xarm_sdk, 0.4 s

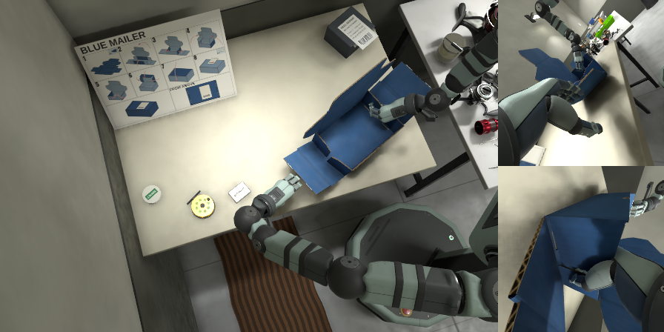R 500 -178 36, 65 -22 -72, 26 96 -5, 0, tips 13 29 105, 17 38 104, 3 40 104, -10 40 101. L 556 227 89, -6 -35 -93, 14 92 -36, 63, tips 13 -1 104, 18 -77 105, 4 -77 105, -10 -78 102. Base. Camera 478 509 1291, 18 -22 -96, -80 -60 -1
right.set_servo_cartesian([499.5, -177.5, 35.5, -175.7, 43.5, 167.6])
right.set_gripper_position(0)
right.move_thumb(12.8, 29.1, 104.6)
right.move_index(17.3, 38.4, 104.2)
right.move_middle(3.5, 40.5, 103.7)
right.move_ring(-10.1, 39.8, 100.6)
left.set_servo_cartesian([555.8, 226.8, 88.8, -159.1, -0.2, 171.4])
left.set_gripper_position(663)
left.move_thumb(12.6, -1.4, 104.4)
left.move_index(17.9, -76.9, 105.4)
left.move_middle(3.8, -76.9, 105.1)
left.move_ring(-10.4, -77.7, 102.5)
base.move(0.0, 0.0, 0.0)

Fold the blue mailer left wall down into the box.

right.set_servo_cartesian([500.0, -178.9, 32.8, -175.8, 43.6, 167.6])
right.set_gripper_position(1)
right.move_thumb(16.1, 55.1, 93.5)
right.move_index(15.3, 21.0, 94.4)
right.move_middle(3.8, 38.1, 102.0)
right.move_ring(-9.6, 37.0, 99.2)
left.set_servo_cartesian([544.6, 165.2, 106.5, -156.5, 0.0, 170.6])
left.set_gripper_position(668)
left.move_thumb(12.8, -0.8, 104.0)
left.move_index(17.8, -76.7, 105.3)
left.move_ring(-10.4, -77.9, 102.5)
base.move(-0.1, 0.0, 0.0)
